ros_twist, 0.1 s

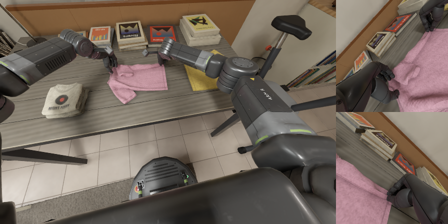R 752 -111 765, 16 -1 -99, 99 0 16, 0, tips 15 40 125, 21 52 126, 4 47 124, -12 47 122, -28 49 110. L 708 166 801, 0 0 -100, -94 34 0, 35, tips 15 -22 124, 21 -72 125, 4 -72 126, -12 -73 121, -27 -74 109. Base. Head -12 52. Camera 148 -15 1248, 45 -13 -88, -20 -98 4

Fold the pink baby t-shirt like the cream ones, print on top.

right_twist: {linear: {x: 0.000, y: 0.000, z: 0.000}, angular: {x: 0.00, y: 0.00, z: 0.00}}
right_gripper: {position: 0.000}
right_thumb: {thumb_x: 0.000, thumb_y: 0.000, thumb_z: 0.000}
right_index: {index_x: 0.000, index_y: 0.000, index_z: 0.000}
right_middle: {middle_x: 0.000, middle_y: 0.000, middle_z: 0.000}
right_ring: {ring_x: 0.000, ring_y: 0.000, ring_z: 0.000}
right_little: {little_x: 0.000, little_y: 0.000, little_z: 0.000}
left_twist: {linear: {x: -0.019, y: -0.028, z: -0.006}, angular: {x: 0.00, y: 0.00, z: 0.55}}
left_gripper: {position: 0.035}
left_thumb: {thumb_x: 0.000, thumb_y: 0.000, thumb_z: 0.000}
left_index: {index_x: 0.000, index_y: 0.000, index_z: 0.000}
left_middle: {middle_x: 0.000, middle_y: 0.000, middle_z: 0.000}
left_ring: {ring_x: 0.000, ring_y: 0.000, ring_z: 0.000}
left_little: {little_x: 0.000, little_y: 0.000, little_z: 0.000}
cmd_vel: {linear: {x: 0.000, y: 0.000}, angular: {z: 0.00}}
head: {pan: 0.00, tilt: 0.00}
